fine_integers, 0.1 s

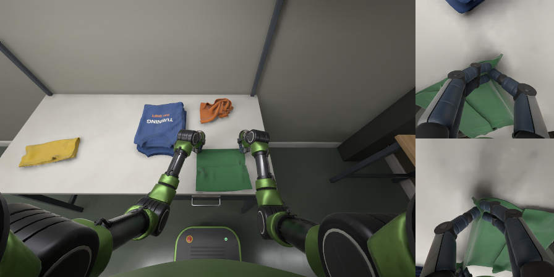R 581 -201 839, 0 0 -100, -93 -37 0, 0, tips 0 -16 145, 12 0 146, -12 1 145. L 579 51 838, 0 0 -100, 84 -54 0, 0, tips 0 16 143, 12 3 144, -12 3 143. Base. Head 0 57. Camera 105 -1 1705, 54 0 -84, 0 -100 0
58095,-20088,83921,26016,-17543,27,0,0,-1602,14457,1151,-39,14561,-1151,88,14490,57877,5110,83846,27578,15013,21,0,0,1573,14314,1152,308,14371,-1151,311,14298,0,0,0,6,10000

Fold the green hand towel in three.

56353,-20211,86752,26019,-17392,-209,0,0,1173,12968,1151,-2070,13392,-1152,-1723,13464,56034,5084,86684,27914,14570,-230,0,0,-772,13122,1151,1931,13408,-1152,1717,13483,-3,-4,-1,0,10001
